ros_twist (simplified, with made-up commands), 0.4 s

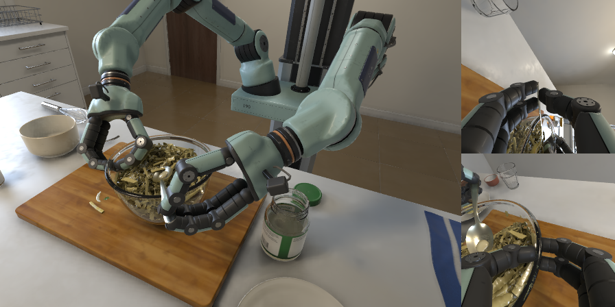R 894 -202 113, 60 40 -69, 37 -91 -21, 0, tips 0 -13 158, 15 8 160, -15 8 160. L 970 -4 161, 68 -62 -39, 19 -36 91, 0, tips 0 10 176, 15 -7 177, -15 -8 178. Camera 1202 176 459, -77 -32 -56, -41 91 5

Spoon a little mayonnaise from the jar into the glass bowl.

right_twist: {linear: {x: 0.000, y: 0.000, z: 0.000}, angular: {x: 0.00, y: 0.00, z: 0.00}}
right_gripper: {position: 0.000}
right_thumb: {thumb_x: 0.000, thumb_y: 0.000, thumb_z: 0.000}
right_index: {index_x: 0.000, index_y: 0.000, index_z: 0.000}
right_middle: {middle_x: 0.000, middle_y: 0.000, middle_z: 0.000}
left_twist: {linear: {x: -0.010, y: -0.010, z: -0.021}, angular: {x: -0.09, y: 0.09, z: 0.01}}
left_gripper: {position: 0.000}
left_thumb: {thumb_x: 0.000, thumb_y: 0.000, thumb_z: 0.000}
left_index: {index_x: 0.000, index_y: 0.000, index_z: 0.000}
left_middle: {middle_x: 0.000, middle_y: 0.000, middle_z: 0.000}
